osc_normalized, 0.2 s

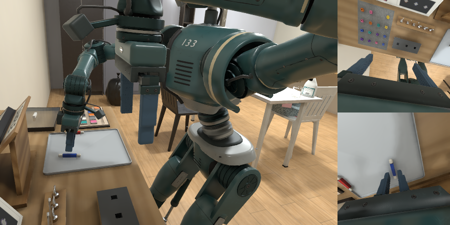R 434 -107 48, 13 -2 -99, 20 98 1, 21. L 333 316 309, 0 0 -100, 0 -100 0, 110. Base. Camera 428 661 455, -38 -86 -34, -92 37 9

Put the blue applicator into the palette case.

[0.001, 0.001, -0.022, 0.002, 0.025, -0.007, 0.61, 0.000, 0.000, 0.000, 0.000, 0.000, 0.000, -1.00, 0.000, 0.000, 0.000]
